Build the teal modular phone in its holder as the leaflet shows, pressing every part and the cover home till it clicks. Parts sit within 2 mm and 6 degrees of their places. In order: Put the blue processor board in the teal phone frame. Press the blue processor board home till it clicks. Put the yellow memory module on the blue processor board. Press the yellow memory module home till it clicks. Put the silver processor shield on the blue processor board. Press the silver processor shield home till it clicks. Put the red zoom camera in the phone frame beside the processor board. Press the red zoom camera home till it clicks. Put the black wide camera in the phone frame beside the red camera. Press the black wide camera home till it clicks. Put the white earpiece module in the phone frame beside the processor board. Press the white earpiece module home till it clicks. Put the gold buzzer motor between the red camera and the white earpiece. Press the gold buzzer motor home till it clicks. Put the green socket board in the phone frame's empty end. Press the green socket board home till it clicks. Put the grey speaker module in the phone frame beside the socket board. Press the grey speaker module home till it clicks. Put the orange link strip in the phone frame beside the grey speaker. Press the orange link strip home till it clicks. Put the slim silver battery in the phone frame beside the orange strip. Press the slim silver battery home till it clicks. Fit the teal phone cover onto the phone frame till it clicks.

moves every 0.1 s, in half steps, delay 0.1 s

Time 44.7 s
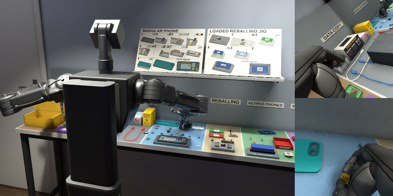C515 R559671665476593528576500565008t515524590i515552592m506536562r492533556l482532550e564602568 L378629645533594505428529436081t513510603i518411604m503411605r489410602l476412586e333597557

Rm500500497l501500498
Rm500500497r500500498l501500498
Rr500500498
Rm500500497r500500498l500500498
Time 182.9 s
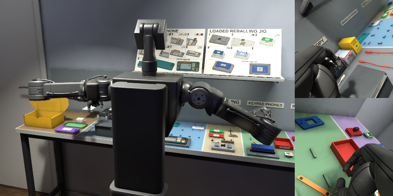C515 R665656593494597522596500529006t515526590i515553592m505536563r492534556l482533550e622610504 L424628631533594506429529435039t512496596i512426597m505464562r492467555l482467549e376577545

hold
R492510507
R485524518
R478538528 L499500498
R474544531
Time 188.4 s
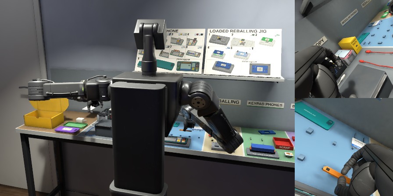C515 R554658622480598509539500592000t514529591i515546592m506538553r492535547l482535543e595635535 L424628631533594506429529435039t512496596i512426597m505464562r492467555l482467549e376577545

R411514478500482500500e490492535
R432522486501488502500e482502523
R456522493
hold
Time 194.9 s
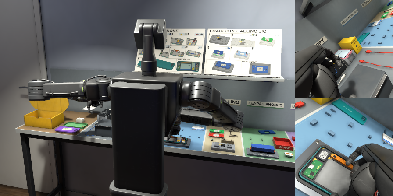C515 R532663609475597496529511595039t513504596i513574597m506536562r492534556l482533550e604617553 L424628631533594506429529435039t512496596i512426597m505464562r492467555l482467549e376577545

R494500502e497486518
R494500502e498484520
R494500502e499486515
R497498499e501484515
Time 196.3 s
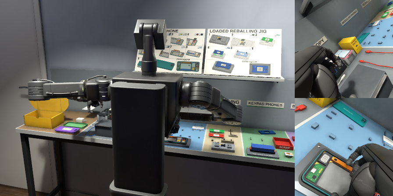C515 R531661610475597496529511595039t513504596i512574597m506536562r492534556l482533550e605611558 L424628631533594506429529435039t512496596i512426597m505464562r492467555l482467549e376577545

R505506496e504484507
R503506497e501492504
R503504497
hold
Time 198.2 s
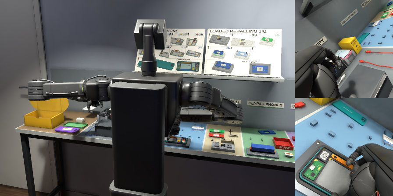C515 R531664609476597497529510595038t512504596i513574596m506536562r492534556l482533550e605609559 L424628631533594506429529435039t512496596i512426597m505464562r492467555l482467549e376577545

R541436529506500500500i500499499e533436504
R567444545516498499500e541446483
R587460560522498497500
R599476573525500498500
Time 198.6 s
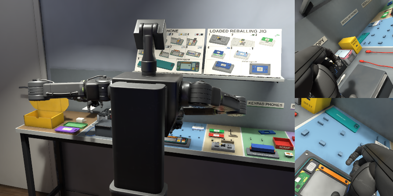C515 R537655614476597500528507596037t512505594i513573596m506536562r492534556l482533550e610600560 L423628631533594506429529435039t512496596i512426597m505464562r492467555l482467549e376577545

R603486578523500499500
R606492581518498498500
R606496581514498498500
R606498581508498498500
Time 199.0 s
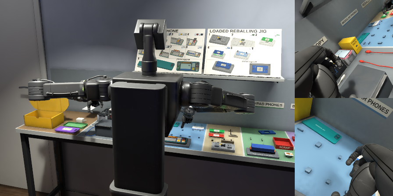C515 R555652629477596513528494596037t512505594i513573596m506536562r492534556l482533550e617596553 L424628631533594506429529435039t512496596i512426597m505464562r492467555l482467549e376577545

R606500581499496498500
R604504582493496498500
R602508580489496497500
R591514573489496499500
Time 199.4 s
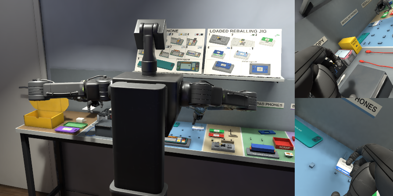C515 R574652644478597513525493597037t512505594i513573596m506536562r492534556l482533550e618592553 L424628631533594506429529435039t512496596i512426597m505464562r492467555l482467549e376577545

R580520564489496499500
R559530546
R538538527
R518532511499500498500
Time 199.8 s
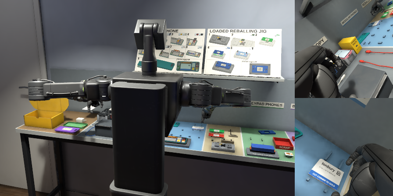C515 R589655656478597506523499597037t512505594i513573596m506536562r492534556l482533550e613590560 L424628631533594506429529435039t512496596i512426597m505464562r492467555l482467549e376577545

hold
hold
hold
hold
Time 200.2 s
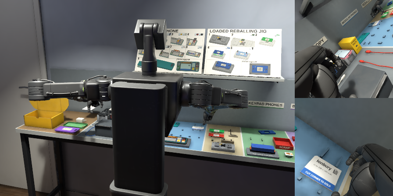C515 R591659657478597506522499597037t512505594i513573596m506536562r492534556l482533550e611593562 L424628631533594506429529435039t512496596i512426597m505464562r492467555l482467549e376577545

hold
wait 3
R485510507e485500518
R472522518
R461536528
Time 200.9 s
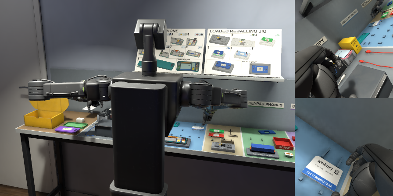C515 R590660657478598506523499597037t512505594i513573596m506536562r492534556l482533550e610593563 L424628631533594506429529435039t512496596i512426597m505464562r492467555l482467549e376577545

R462544527498498501500
R472544518
R486538509500500500500
R496524499
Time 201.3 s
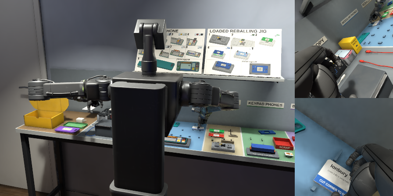C515 R583668663478597504522501598037t512505594i513573596m506536562r492534556l482533550e603597569 L423628631533594506429529435039t512496596i512426597m505464562r492467555l482467549e376577545

hold
R501502497
hold
hold
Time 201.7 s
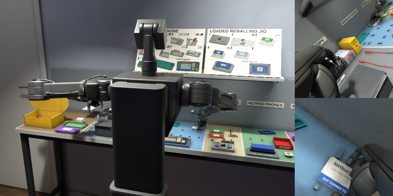C515 R583670663478597505522500598037t512505594i513573596m506536562r492534556l482533550e601599569 L424628631533594506429529435039t512496596i512426597m505464562r492467555l482467549e376577545

Rt500502498i500497497
Rt500505496i500495496
R499500498
R499502498t501506498i501496498
Ri501496499
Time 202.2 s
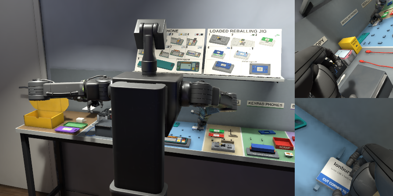C515 R583671663478597505522500598031t512509591i513569592m506536562r492534556l482533550e600599570 L424628631533594506429529435039t512496596i512426597m505464562r492467555l482467549e376577545

Rt500501500i500499500
Rt500504500i500496500m500500499r500500498l500500498
Rm500500497
Rt500506499i500494499r500500497
Ri501494499m500500497l501500498
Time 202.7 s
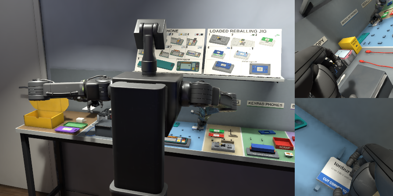C515 R583671663478597505522500598030t513510591i513568592m506536561r492534554l482533549e600599570 L424628631533594506429529435039t512496596i512426597m505464562r492467555l482467549e376577545

hold
Rt500506499m500500498r500500498l501501498
Rt500507498i501492498m500500497r500500498l500500498
hold
Rm500500497r500500498l500500498
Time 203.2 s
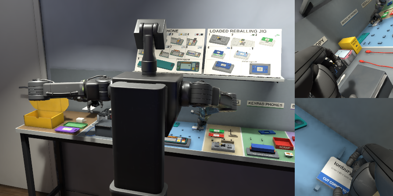C515 R583671663478597505522500598029t513511591i513569592m506536556r492534551l482533546e600599570 L424628631533594506429529435039t512496596i512426597m505464562r492467555l482467549e376577545

R501500497
R501488497
R501474496m500501499r500501498l500501499
R496456493
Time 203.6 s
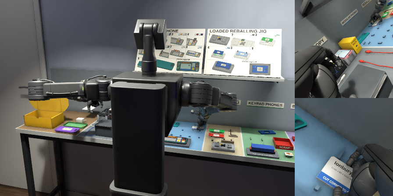C515 R583670663478598505522500598029t514511591i513569592m506536554r492533549l482533544e600599570 L424628631533594506429529435039t512496596i512426597m505464562r492467555l482467549e376577545

R489444485502500499500
R470446466506502500500
R450456443510502499500
R433470425515502499500
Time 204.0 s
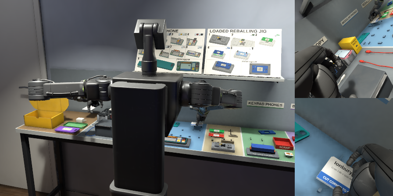C515 R580661659479597507523498597029t514512591i513570592m506537553r492534548l482534544e606594567 L424628631533594506429529435039t512496596i512426597m505464562r492467555l482467549e376577545

R423480413515504499500e537512452
R418488409515504499500e526522458
R416492410513504500500e516528465
R416496410509502501500e508530472
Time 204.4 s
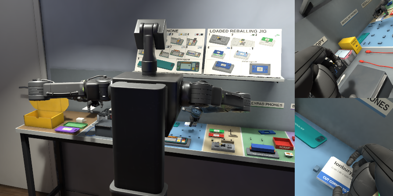C515 R566658645480597516525489596029t514512591i513570592m506537553r492534548l482534544e613596558 L424628631533594506429529435039t512496596i512426597m505464562r492467555l482467549e376577545

R416498410503502501500e499528484
R416500410496502501500e492526494
R415502412492502502500e485526505
R417504413488500502500e481522513
